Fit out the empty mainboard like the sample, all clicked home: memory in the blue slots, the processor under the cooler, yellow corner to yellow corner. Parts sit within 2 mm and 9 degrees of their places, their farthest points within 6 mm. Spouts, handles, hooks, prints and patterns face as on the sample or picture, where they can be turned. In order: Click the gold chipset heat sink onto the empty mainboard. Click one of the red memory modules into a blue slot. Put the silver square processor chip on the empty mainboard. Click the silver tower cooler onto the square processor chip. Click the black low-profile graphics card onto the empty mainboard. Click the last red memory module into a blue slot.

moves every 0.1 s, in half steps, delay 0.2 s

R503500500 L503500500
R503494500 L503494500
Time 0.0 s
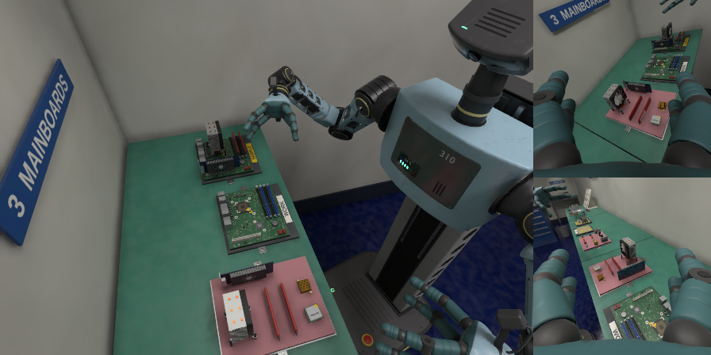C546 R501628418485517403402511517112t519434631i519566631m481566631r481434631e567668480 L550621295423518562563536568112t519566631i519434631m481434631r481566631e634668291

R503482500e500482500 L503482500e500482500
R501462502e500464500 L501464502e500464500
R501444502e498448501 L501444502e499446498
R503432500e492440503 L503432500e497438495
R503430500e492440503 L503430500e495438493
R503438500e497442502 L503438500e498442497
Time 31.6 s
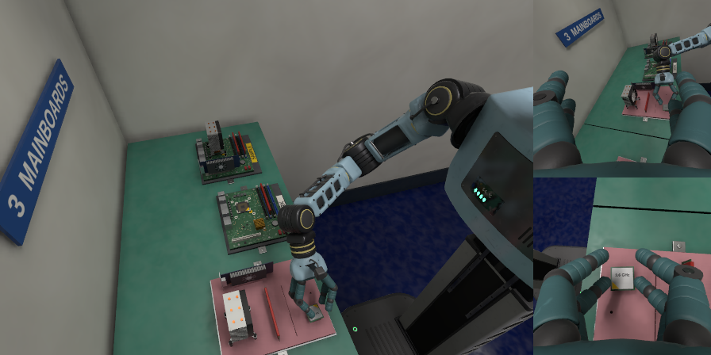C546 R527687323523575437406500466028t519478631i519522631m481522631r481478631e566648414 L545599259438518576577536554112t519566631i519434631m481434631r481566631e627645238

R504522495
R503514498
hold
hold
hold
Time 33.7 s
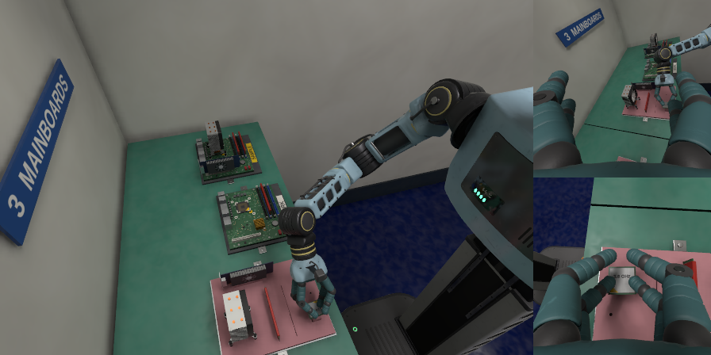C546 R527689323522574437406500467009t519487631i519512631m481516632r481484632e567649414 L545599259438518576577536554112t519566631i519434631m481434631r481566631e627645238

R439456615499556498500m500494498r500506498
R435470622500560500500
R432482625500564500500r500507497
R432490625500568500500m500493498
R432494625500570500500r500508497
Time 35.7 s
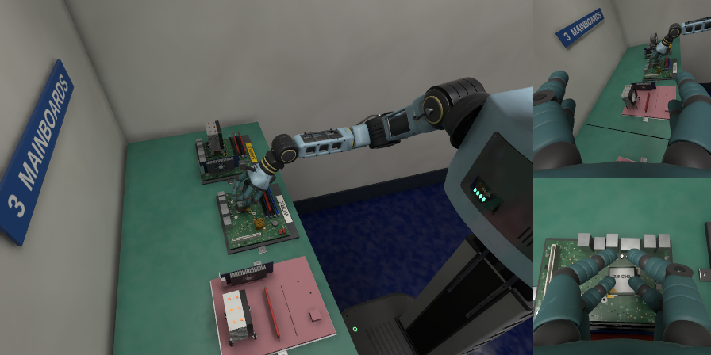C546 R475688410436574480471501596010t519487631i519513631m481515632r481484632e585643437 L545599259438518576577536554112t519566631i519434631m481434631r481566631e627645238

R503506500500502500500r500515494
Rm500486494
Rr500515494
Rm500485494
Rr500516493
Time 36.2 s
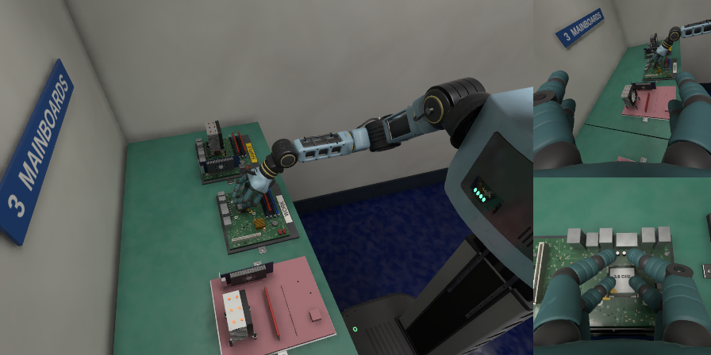C546 R475691411436574482473501596010t519487631i519513631m481516632r481484632e585645435 L545599259438518576577536554112t519566631i519434631m481434631r481566631e627645238

R502500499
R502504499501500502500m500484493
R502508499r500517493
R503510500m500483493
R503510500
R503508500m500482492r500518492
R503506500
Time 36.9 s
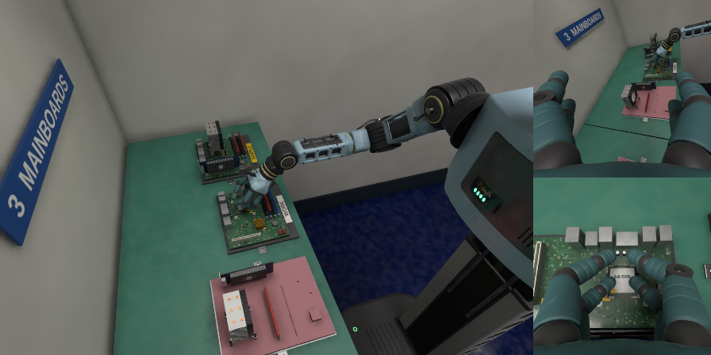C546 R475693410435574482473500596010t519487631i519513631m481516632r481484632e585645435 L545599259438518576577536554112t519566631i519434631m481434631r481566631e627645238

R503504500m500481492
Rr500519492
hold
Rm500480491r500520491
hold
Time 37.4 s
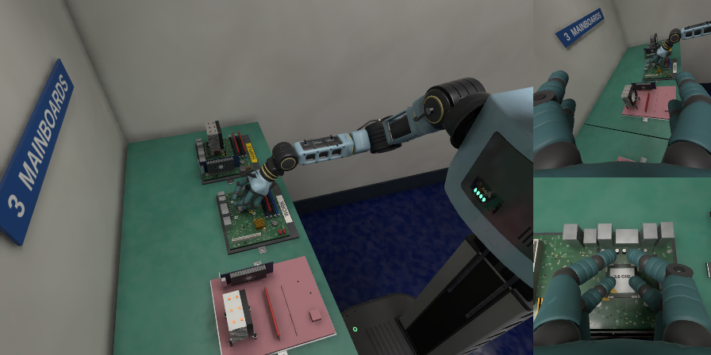C546 R475694410435574482473500596010t519487631i519513631m481516632r481484632e586646434 L545599259438518576577536554112t519566631i519434631m481434631r481566631e627645238

Rm500479491
Rr500521491
Rt500487500i500513500m500492493r500508493
R502498499t500475500i500525500m500506496r500494496
Rt500466500i500535500m500523499r500477499
R502494499t500469500i500533500m500536501r500463501
R503482500i500523499m500534502r500465502
R503462500m500523500
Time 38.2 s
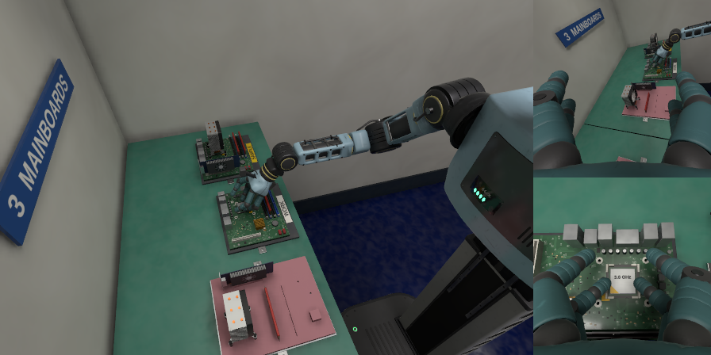C546 R475694410435574482473500596054t519464631i519534632m481522629r481479629e586646434 L545599259438518576577536554112t519566631i519434631m481434631r481566631e627645238

R501434494m500511500
R503406483m500505500e494482519
R504386465500500503500e487484516
R508380443r500499500e481488508
R512388417e471498494
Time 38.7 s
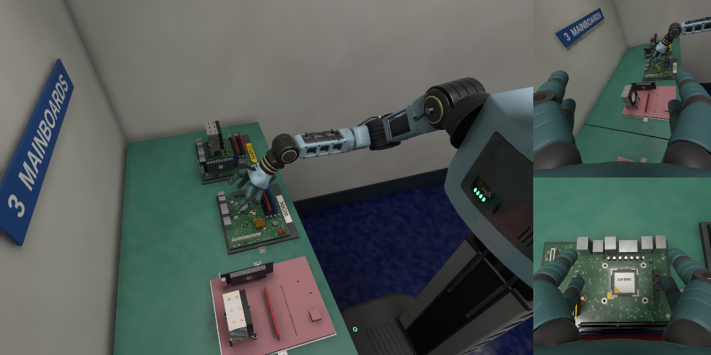C546 R475683409435574482473500596096t519444631i519556631m481556631r481444631e586644436 L545599259438518576577536554112t519566631i519434631m481434631r481566631e627645238

R513406395500500503500e464506477
R515428376e459516463
R517448365498500504500
R519464358
R519478354498498504500
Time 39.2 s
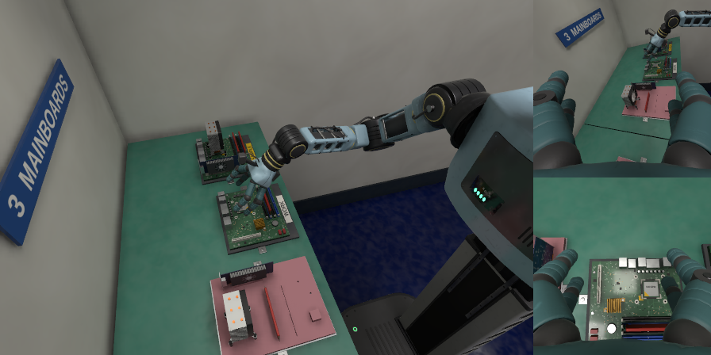C546 R477664391434573482474499596096t519444631i519556631m481557631r481444631e580644434 L545599259438518576577536554112t519566631i519434631m481434631r481566631e627645238

R518488352
R519494351498498504500e461524415
R519496351
R520498353498498504500
R519498351
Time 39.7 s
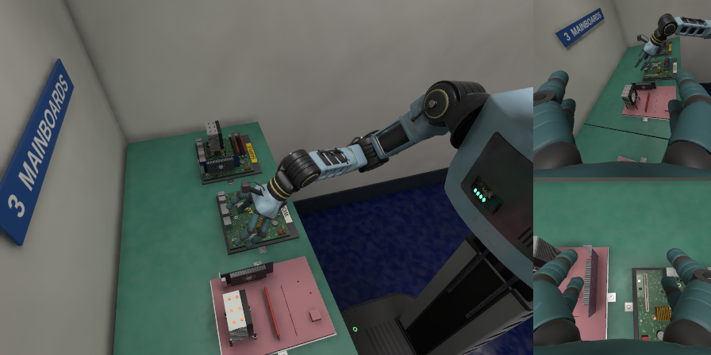C546 R480661364433572482473500596096t519444631i519556631m481557631r481444631e572650419 L545599259438518576577536554112t519566631i519434631m481434631r481566631e627645238

R520498353e471506398
R518498357498498504500e474500401
R518500367e478494407
R515504386
R513510415
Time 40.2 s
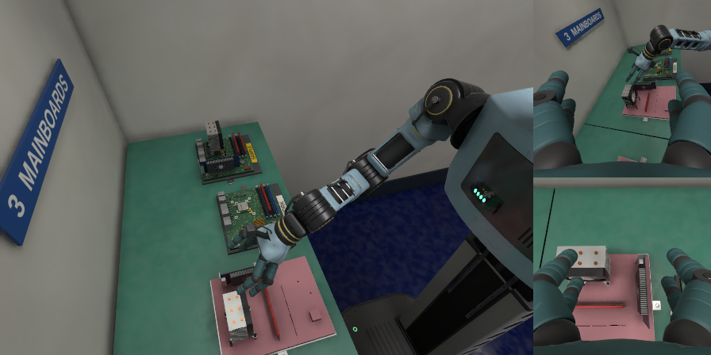C546 R484661332431570481473499596096t519444631i519556631m481557631r481444631e566652400 L545599259438518576577536554112t519566631i519434631m481434631r481566631e627645238

R509510444
R506506471
hold
hold
hold
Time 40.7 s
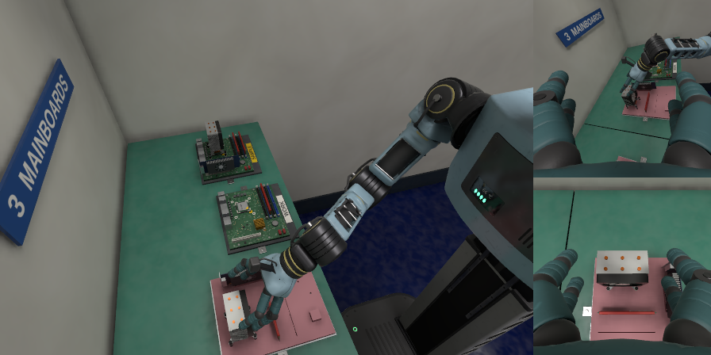C546 R486662317431570480472500596096t519444631i519556631m481557631r481444631e565651387 L545599258438518576577536554112t519566631i519434631m481434631r481566631e627645238

R502500503
hold
hold
R501500504
hold
R501500504
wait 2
R497512502
R491528501
R484546499
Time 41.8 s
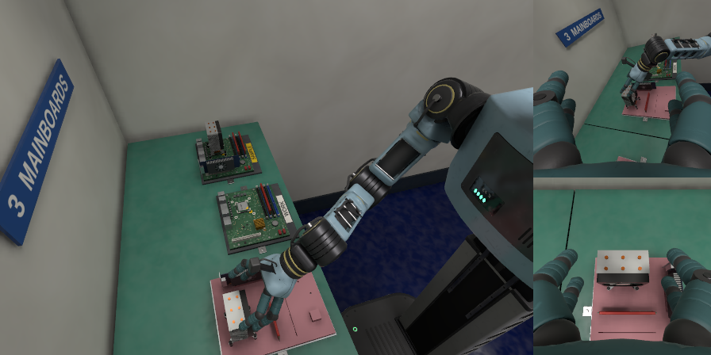C546 R486663317431570480472500596096t519444631i519556631m481557631r481444631e565651387 L545599259438518576577536554112t519566631i519434631m481434631r481566631e627645238

R480558500
R479562498498502501500
R482560498e499500498
R486548498
R490534500
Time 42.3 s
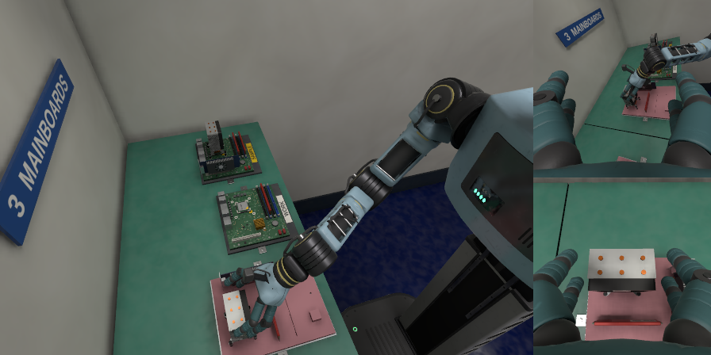C546 R482672317431570481473500596096t519444631i519556631m481557631r481444631e565651387 L545599259438518576577536554112t519566631i519434631m481434631r481566631e627645238

R496520501
hold
hold
hold
hold
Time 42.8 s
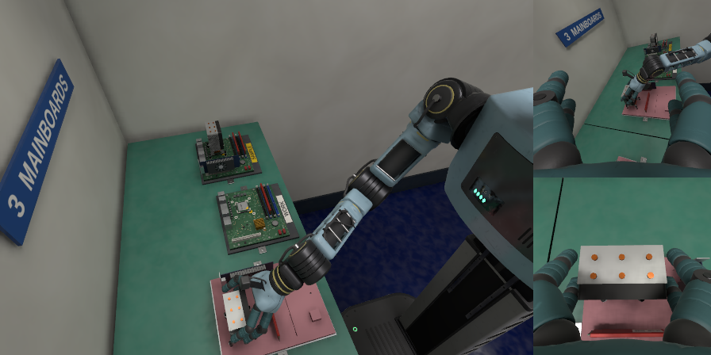C546 R481678316431569481473500596096t519444631i519556631m481557631r481444631e565651387 L545599259438518576577536554112t519566631i519434631m481434631r481566631e627645238

hold
hold
R500496503
hold
hold
R501498502
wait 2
R501500502t500512500i500488500m500488500r500512500
hold
Rt500511500i500488500m500489500r500512500
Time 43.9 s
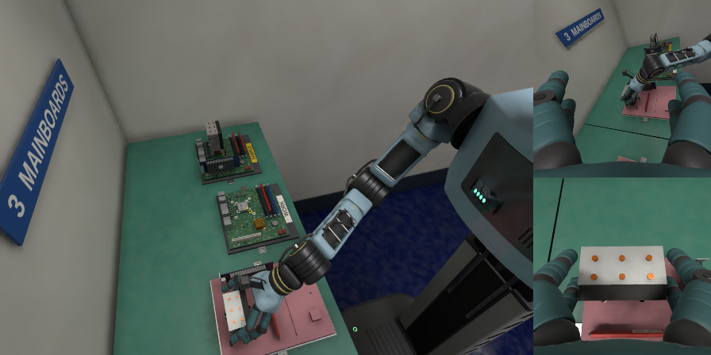C546 R480678316431569480473500596096t519444631i519556631m481557631r481444631e565651387 L545599259438518576577536554112t519566631i519434631m481434631r481566631e627645238

R501500502t500503500r500505500
Rt500520499i500469498m500470498r500530498
Rt500537493i500445485m500446485r500553485
Rt500545488i500436474m500436475r500563475
hold
R502492503
R502480503t500542489
R502458506i500437475m500438476r500561476
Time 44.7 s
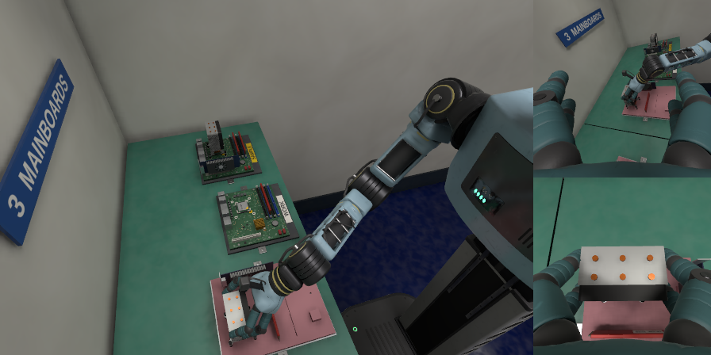C546 R480678315431569481473500596074t519455631i519546631m481546631r481455631e565651386 L545599258438518576577536554112t519566631i519434631m481434631r481566631e627645238

R503430510
R501406526
R502390550t500541490i500438476m500439477r500560477e477488526
R499392582e478490548
R497404610e484492568
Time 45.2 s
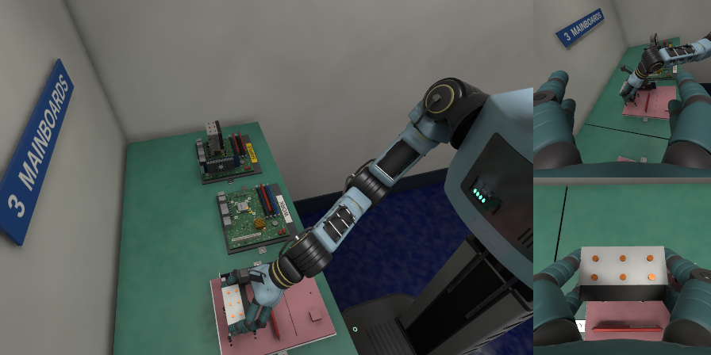C546 R480670317431569480473500596074t519455631i519546631m481546631r481455632e564651387 L545599258438518576577536554112t519566631i519434631m481434631r481566631e627645238

R496426633e498496583
R496448646e509498592
R496466653e519498599
R494478654503500500500e529496602
R495488656e536490602
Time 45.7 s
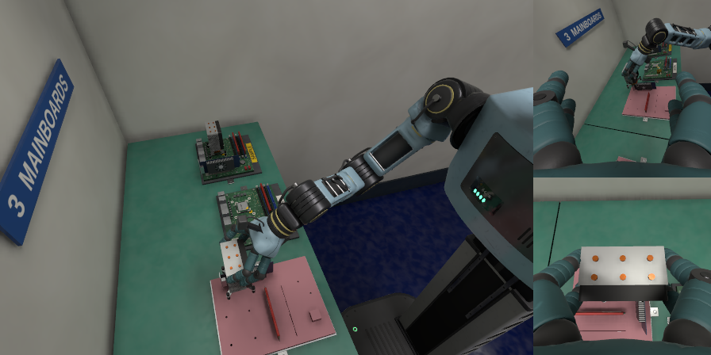C546 R480653337431569480473501596074t519455631i519546631m481546631r481455632e562650400 L545599259438518577577536554112t519566631i519434631m481434631r481566631e627645238

R495494656e542486600
R497498657e547484597
R495500656e549480590
R497506654
R496516653
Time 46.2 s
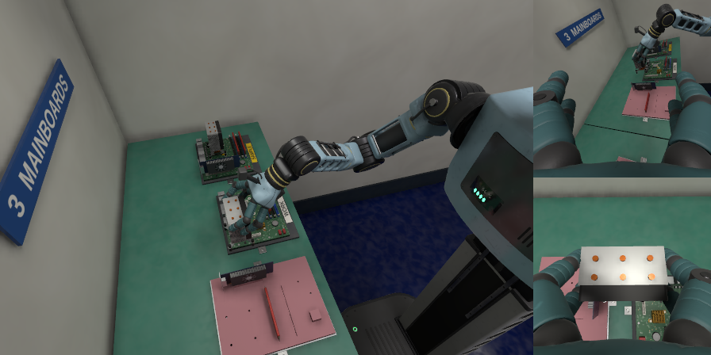C546 R478651367431569480473500596074t519455631i519546631m481546631r481455632e570648420 L545599259438518576577536553112t519566631i519434631m481434631r481566631e627645238

R497532647
R497548640
R498568622
R498586597
R500592566
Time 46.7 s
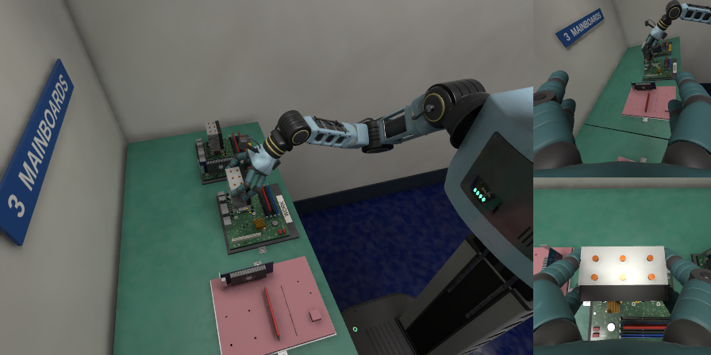C546 R477655397431569480472500596074t519455631i519546631m481546631r481455632e581645434 L545599259438518576577536553112t519566631i519434631m481434631r481566631e627645238

R502584538
R504562517
R505536504
hold
hold
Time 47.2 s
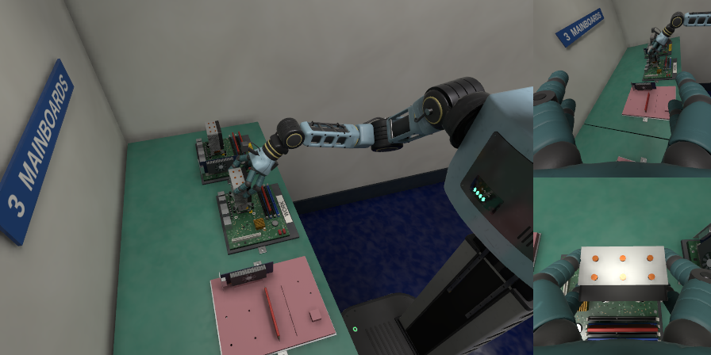C546 R476672411431569480473500596074t519455631i519546631m481546631r481455632e588646435 L545599259438518576577536553112t519566631i519434631m481434631r481566631e627645238

hold
hold
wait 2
R503496498e497496507
hold
R503496498
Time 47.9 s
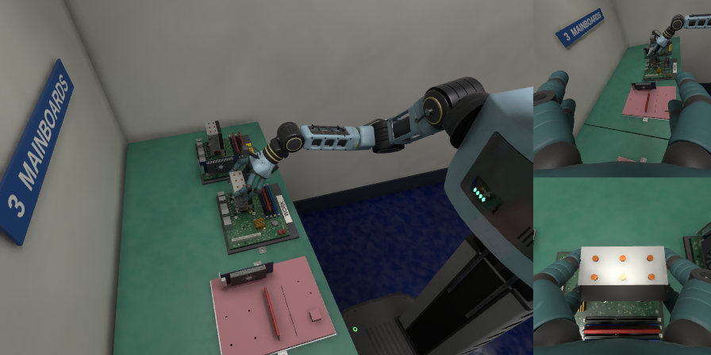C546 R476674411431569481473500596074t519455631i519546631m481546631r481455632e589646434 L545599259438518576577536554112t519566631i519434631m481434631r481566631e627645238

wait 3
R504498499
R504502499
R504508499
R503510500
R503514500
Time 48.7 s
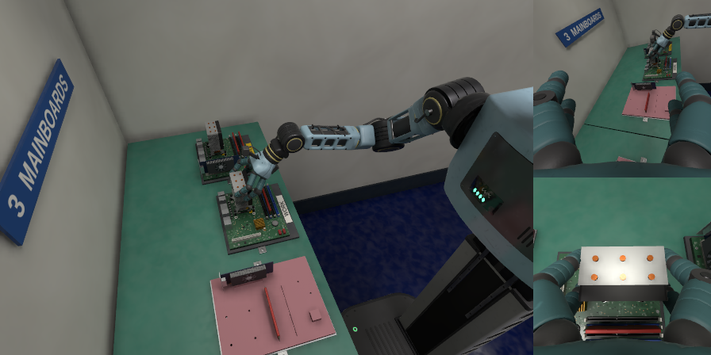C546 R476674411431569481473500596074t519455631i519546631m481546631r481455632e589646435 L545599259438518576577536553112t519566631i519434631m481434631r481566631e627645238

R502518499
R499524498
R499528498
R498534497
R496536498
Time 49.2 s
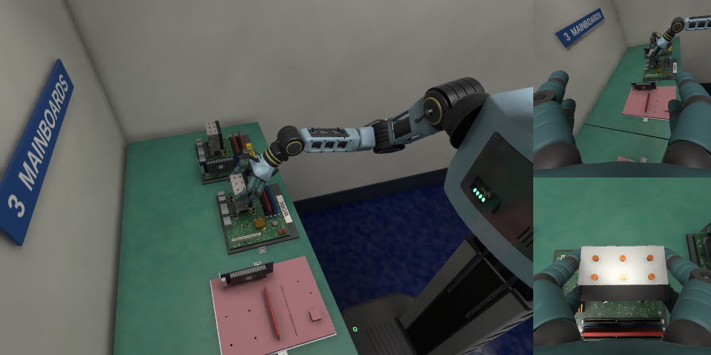C546 R476677411430569481473500596074t519455631i519546631m481546631r481455632e589646434 L545599259438518576577536553112t519566631i519434631m481434631r481566631e627645238

R497534500499500496500t500540490i500439477m500439478r500559477
R497524500
R500512500t499539491i500440479m500441480r500558479
R503500500t499538492i500441480r500557480
R503492500t500537492i500442481m500442481r500556481
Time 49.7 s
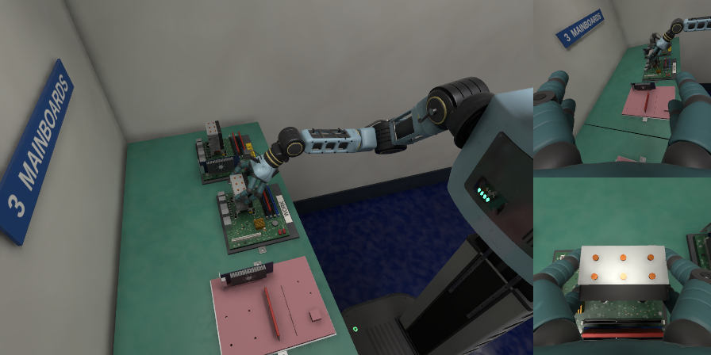C546 R476678411430569481473499596074t519456631i519547631m481546631r481456631e589646434 L547599259438518576576536554112t519566631i519434631m481434631r481566631e627645238

R503490500
Rt500538492
hold
Ri500441480r500557480
hold
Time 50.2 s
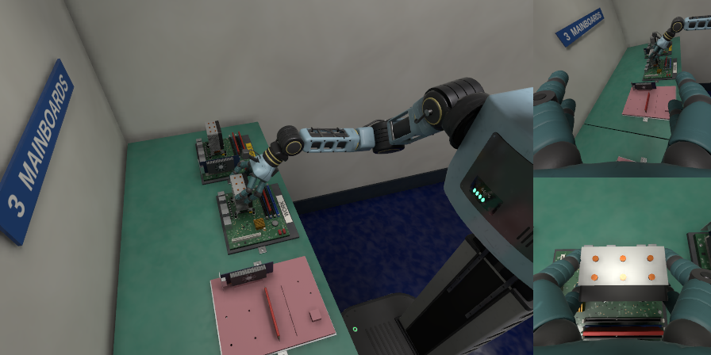C546 R476677411431570481473500596074t519456631i519546631m481546631r481455631e589646434 L545599259438518576577536554112t519566631i519434631m481434631r481566631e627645237

Rt500539491i500441479m500441480r500557479
Rt500520498i500467496m500468496r500532495
R504494499t501500500i500501500m500501500r500500501
R504484499t500498500i500502500m500502500r500498500
R504464499t500496500i500504500m500504500r500496500
R504442492t500490500i500509500m500509500r500491500
R507420478t500490500i500510500m500510500r500490500
R510418451t500494501i500505500m500505500r500494500
R516434415t500499500i500500499m500500499r500498499e474500491
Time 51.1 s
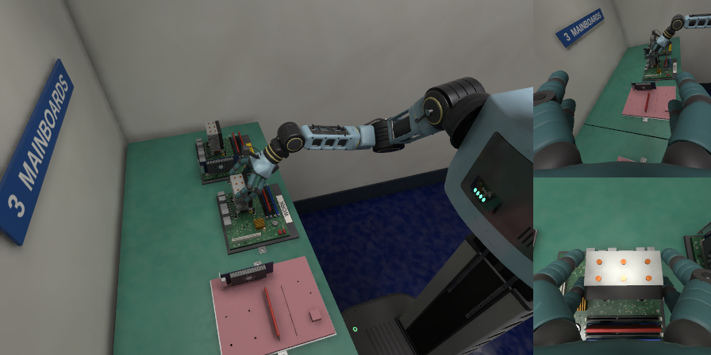C546 R476673410431570481473500596086t519450631i519552631m481552632r481450632e589646435 L545599259438518576577536554112t519566631i519434631m481434631r481566631e627645238

R522456386500498500500i500498500
R526474368500498497500i500499500m500499500
R526484361
R525490359
R525498359499496498500
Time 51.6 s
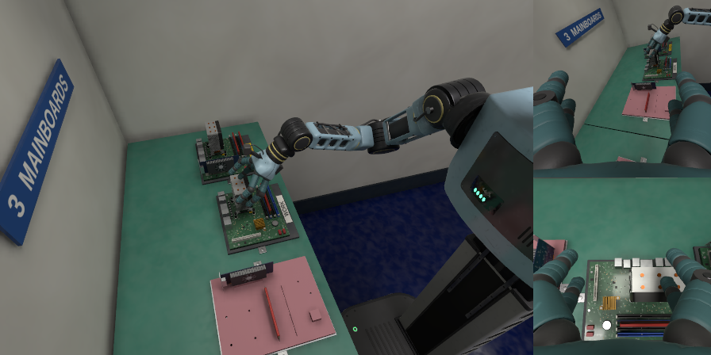C546 R479661394431570481473500596095t519444631i519556631m481556631r481445631e584646433 L545599259438518576577536554112t519566631i519434631m481434631r481566631e627645238

R526506361
R527516363e473524428
R527530365500498500500e479522426
R525548379500498500500
R520566400
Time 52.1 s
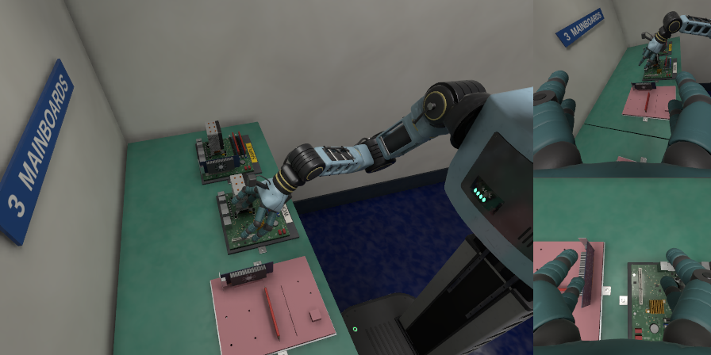C546 R484661369433571480472500596095t519444631i519556631m481556631r481445631e578652419 L545599259438518576577536554112t519566631i519434631m481434631r481566631e627645238

R514572431499498498500
R509570461
R506554484499498498500
hold
R503514500
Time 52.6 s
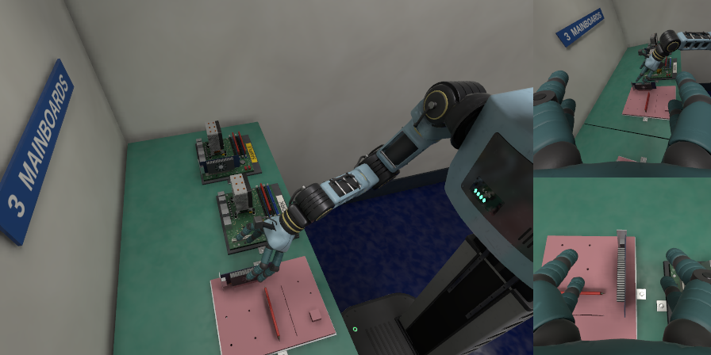C546 R487673347433572480471500596095t519444631i519556631m481556631r481445631e578656408 L545599258438518576577536554112t519566631i519434631m481434631r481566631e627645238

hold
hold
hold
hold
hold
hold
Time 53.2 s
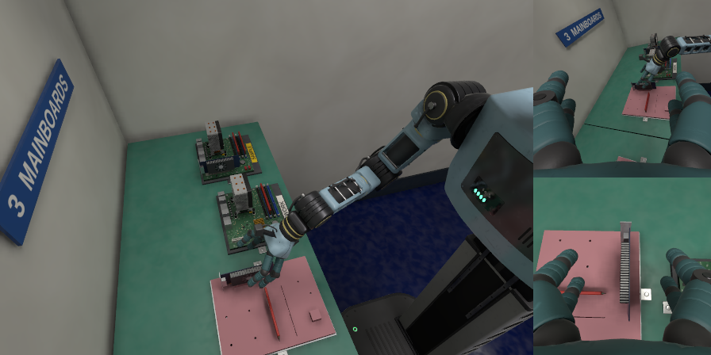C546 R488677346434572479470500596095t519444631i519556631m481556631r481445631e579656408 L545599259438518576577536554112t519566631i519434631m481434631r481566631e627645238

R501500504
hold
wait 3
R497512502t500513500i500488500m500489500r500512500
R493526500500502500500
R487544499500504500500t500512500i500489500m500489500r500512500e497500492
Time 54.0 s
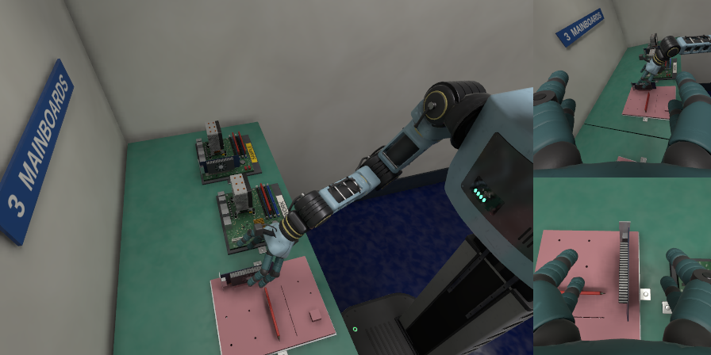C546 R488677347434572479470500596094t519445631i519555631m481556631r481445631e579656408 L545599259438518576577536554112t519566631i519434631m481434631r481566631e627645238

R484554499500506500500t500512500i500489500m500489500r500512500e496500491
R482558498t500512500i500488500m500489500r500512500
R484556499t500512500i500488500m500489500r500512500
R487546499t500505500i500489500m500489500r500510500
R493534500t500504500i500495500m500495500r500505500
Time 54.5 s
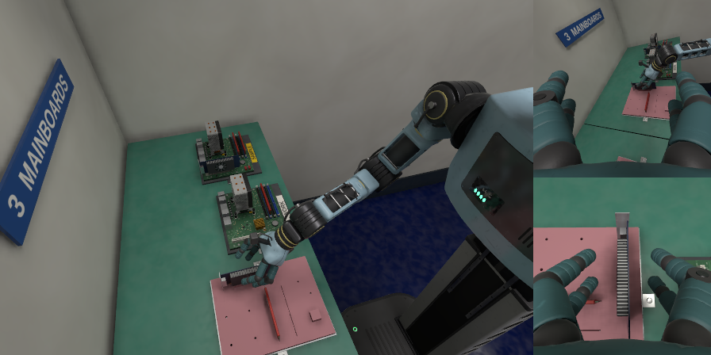C546 R484687346433572481473500596055t519466631i519537631m481538632r481464631e579656407 L545599259438518576577536554112t519566631i519434631m481434631r481566631e627645238

R496518501i500496500m500495500r500504500
Rt500505500i500494499m500494499r500506499
Rt500513497i500481495m500481495r500519495
Rt500499500i500499500m500498500r500501500
Rt500496501r500495501
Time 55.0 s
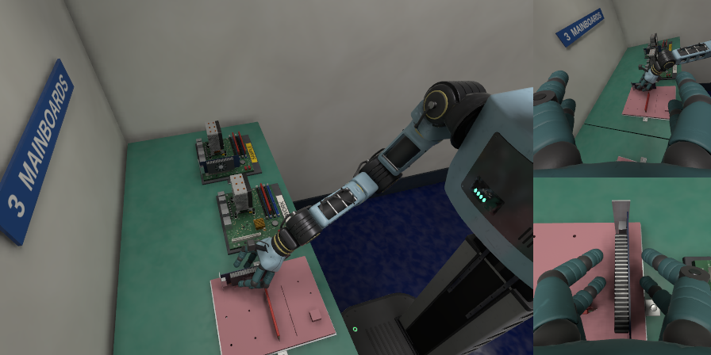C546 R483692346433572481473500596038t519473631i519527631m481528631r481473631e579656405 L545599259438518576577536554112t519566631i519434631m481434631r481566631e627645238

Rr500491502
hold
Rt500505500i500495500m500495500r500504500
R501500502i500495500
Rt500506500i500495500
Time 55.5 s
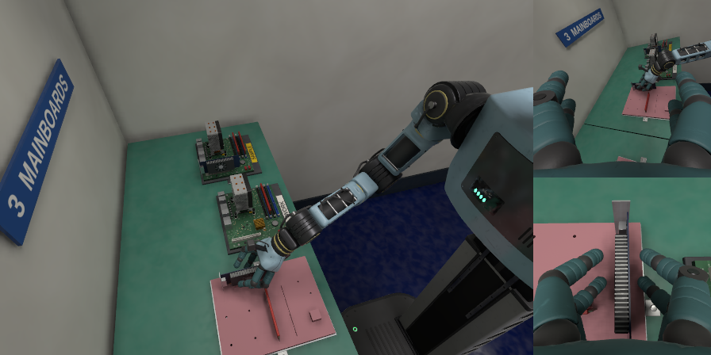C546 R483692346433572481473500596038t519472631i519527631m481527631r481473631e579656405 L545599259438518576577536554112t519566631i519434631m481434631r481566631e627645238

Rt500506500i500495500m500495500r500505500
Rt500506500i500495500m500495500r500505500
Rt500506500i500495500m500495500
Rt500506500i500495500m500495500r500504500
Rt500506500i500495500m500495500r500504500
